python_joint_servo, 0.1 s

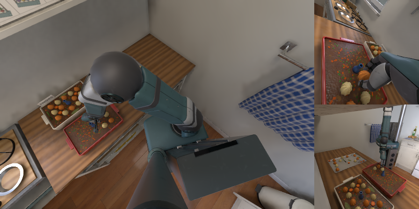R joints -69 33 118 -9 2, 238 510 114, -1 2 -100, 38 93 2, 29, tips 15 25 124, 21 70 125, 4 69 125. Torso joints 644. Base. Camera -6 159 790, 35 -9 -93, -25 -97 0
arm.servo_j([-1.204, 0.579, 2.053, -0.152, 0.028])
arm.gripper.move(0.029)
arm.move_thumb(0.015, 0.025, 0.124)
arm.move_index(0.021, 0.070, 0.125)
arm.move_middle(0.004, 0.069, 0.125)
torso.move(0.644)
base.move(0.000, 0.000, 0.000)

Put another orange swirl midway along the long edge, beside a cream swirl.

arm.servo_j([-1.286, 0.635, 2.023, -0.178, 0.030])
arm.gripper.move(0.014)
arm.move_thumb(0.016, 0.042, 0.120)
arm.move_index(0.021, 0.059, 0.123)
arm.move_middle(0.005, 0.063, 0.123)
base.move(0.000, 0.000, 0.001)
